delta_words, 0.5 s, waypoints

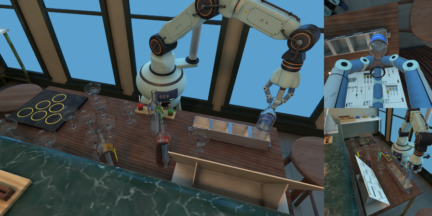R 435 478 594, -1 100 -2, 55 -1 -84, 19, tips 0 -17 146, 14 9 145, -16 9 146. Base. Camera 714, -1 64 76, 100 1 0

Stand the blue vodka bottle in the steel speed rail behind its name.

R down 2 open 4t500497500i503502500m497502500
